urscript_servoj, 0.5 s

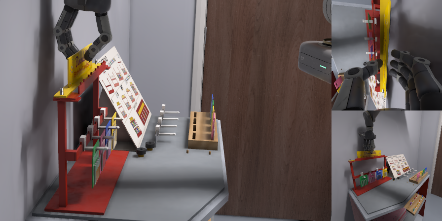R joints -1 42 -6 72 -16 68 -9, 763 -40 354, 14 -3 -99, 96 -24 15, 19, tips 0 -23 176, 30 19 178, 0 20 178, -30 20 178. Torso joints 922. Base. Camera 775 1271 564, -17 -95 -27, -99 17 4
servoj([-0.0152, 0.7328, -0.1010, 1.2542, -0.2765, 1.1875, -0.1580])
rq_move(223)
set_thumb([0.000, -0.023, 0.176])
set_index([0.030, 0.019, 0.178])
set_middle([0.000, 0.020, 0.178])
set_ring([-0.030, 0.020, 0.178])
set_torso([0.922])
set_base([0.000, 0.000, 0.0000])

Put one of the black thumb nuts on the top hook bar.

servoj([-0.0277, 0.6516, -0.1072, 1.3006, -0.2948, 1.2296, -0.1663])
set_thumb([0.000, -0.022, 0.175])
set_index([0.030, 0.020, 0.178])
